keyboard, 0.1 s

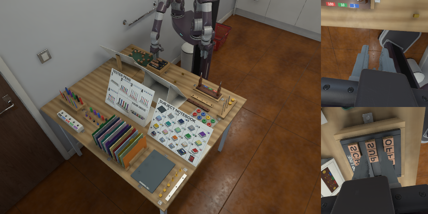R -79 1305 1653, 0 100 -1, 62 0 78, 25. L 307 1151 1465, 1 100 0, -70 1 72, 23. Base. Camera 1420, -2 77 64, 100 3 0

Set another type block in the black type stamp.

R> a16 f4 w19
